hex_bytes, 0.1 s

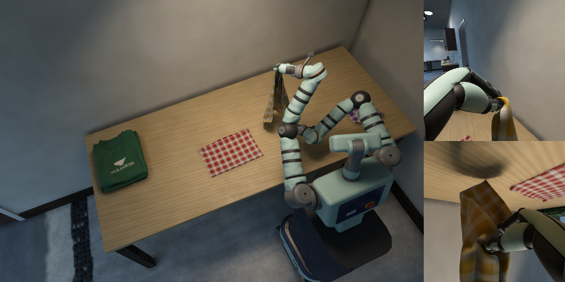R 290 1411 981, -29 -35 89, -78 62 -1, 0, tips 12 36 105, 19 41 105, 3 38 106. L 207 1076 1022, -37 61 70, 92 34 20, 0, tips 10 -35 105, 18 -40 105, 3 -39 106. Base. Camera 2394, -8 86 50, 100 9 0

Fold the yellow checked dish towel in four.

7F87DB8008388608BAFFF8008008008008008008008008007F57FE8097E17E681FFFF800800800800800800800800800800800800
